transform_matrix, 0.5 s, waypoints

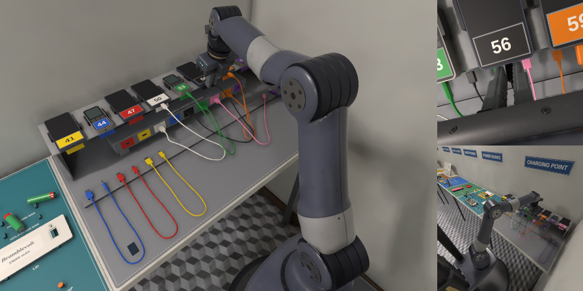R 623 -141 132, 34 -1 -94, -4 -100 0, 11. Base. Camera 59 309 597, 52 -44 -73, -66 -75 -2
matrix: 0.941 -0.038 0.335 0.623 -0.037 -0.999 -0.010 -0.141 0.335 -0.003 -0.942 0.132; gripper: 0.011
base: 0.000 0.000 0.000

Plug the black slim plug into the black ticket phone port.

matrix: 0.807 -0.038 0.590 0.604 -0.029 -0.999 -0.024 -0.141 0.590 0.002 -0.807 0.136; gripper: 0.000
